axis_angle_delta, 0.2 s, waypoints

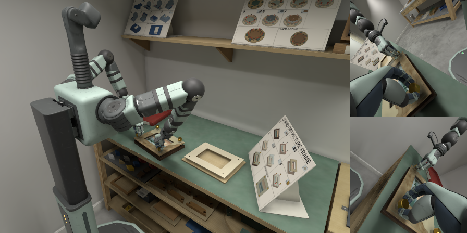R 350 -130 929, 1 0 -100, 24 97 0, 18, tips 13 23 104, 20 55 105, 5 54 105, -8 36 47. L 367 85 931, 0 1 -100, 2 100 1, 19, tips 12 -22 104, 20 -54 105, 5 -53 105, -9 -36 47. Base. Camera -343 -886 1617, 66 61 -43, 68 -74 -1

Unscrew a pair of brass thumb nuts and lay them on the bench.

right position: -0.1 0.2 0.1; rotation: 0.00 0.01 1.00 44.1; gripper: 0.4; thumb: 0.1 1.3 -0.4; index: -0.1 -0.6 -0.2; middle: 0.0 -0.8 -0.3; ring: 0.0 0.1 -0.1
left position: 0.0 0.0 -0.1; rotation: 0.00 -0.02 1.00 43.6; gripper: 0.4; thumb: 0.3 -1.5 -0.4; index: -0.1 0.5 -0.1; middle: 0.0 0.5 -0.2; ring: 0.0 0.0 0.0
base: 0.0 0.1 0.0
